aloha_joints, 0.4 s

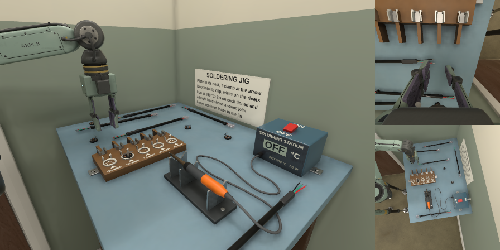R joints -111 103 70 122 -112 -99 71, 481 276 61, 0 0 -100, -100 -7 0, 36. Torso joints 524. Base. Camera 369 -325 283, 53 76 -38, 82 -58 0
[-1.937, 1.799, 1.224, 2.128, -1.954, -1.735, 1.235, 0.30, 0.524, 0.000, 0.000, 0.000]

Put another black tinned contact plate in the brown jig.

[-1.936, 1.799, 1.225, 2.128, -1.953, -1.734, 1.235, 0.30, 0.524, 0.002, -0.027, 0.129]
